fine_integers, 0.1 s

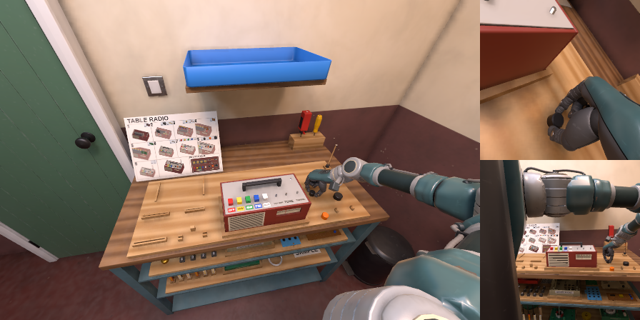R 399 -571 36, 0 0 -100, 99 16 0, 11, tips 15 28 124, 16 63 125, 6 43 74, -10 40 66, -21 39 59. Base. Head -31 40. Camera 125 -50 635, 66 -39 -64, -51 -86 0
39857,-57057,3640,20305,23953,-17,1058,1486,2758,12429,1563,6288,12515,648,4343,7386,-985,4007,6596,-2104,3902,5911,0,0,0,-5325,6943

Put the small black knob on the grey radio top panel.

39849,-57041,4292,20309,23954,-19,0,1586,3856,12131,1681,5407,12268,647,4334,7130,-986,4008,6348,-2086,3901,5657,-4,-1,3,-5323,6943
